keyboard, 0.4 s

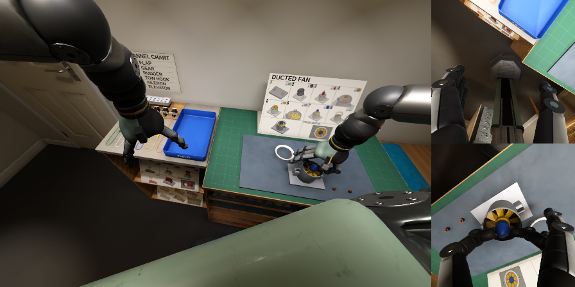R 387 524 287, -1 100 1, -81 -1 59, 23, tips 0 -22 129, 23 78 146, 0 19 130, -23 78 145. L -166 349 243, 0 100 0, 96 0 28, 126, tips 0 76 145, 23 -74 147, 0 -74 147, -23 -74 147. Base. Camera 1469, 0 79 61, 100 0 0

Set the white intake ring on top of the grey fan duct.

R> r8 z22 thumb 0 -9 0 index 0 18 -10 middle 0 9 0 ring 0 18 -11 L> s1
